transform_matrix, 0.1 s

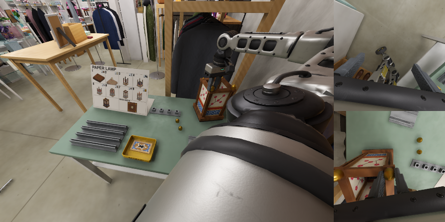R 230 -587 255, 0 0 -100, 53 85 0, 24. L 240 400 331, 0 0 -100, 79 -62 0, 110. Base. Head -50 45. Camera 92 -62 574, 46 -54 -71, -77 -64 0
right matrix: -0.847 0.532 -0.004 0.230 0.532 0.847 0.000 -0.587 0.003 -0.002 -1.000 0.255; gripper: 0.024
left matrix: 0.618 0.786 0.000 0.240 0.786 -0.618 -0.001 0.400 -0.001 0.000 -1.000 0.331; gripper: 0.110
base: 0.000 0.000 0.000
head: -0.872 0.784

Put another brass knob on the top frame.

right matrix: -0.657 0.754 -0.001 0.230 0.754 0.657 -0.003 -0.587 -0.001 -0.002 -1.000 0.254; gripper: 0.001
left matrix: 0.618 0.786 -0.001 0.240 0.786 -0.618 -0.001 0.400 -0.001 0.000 -1.000 0.331
head: -0.869 0.784
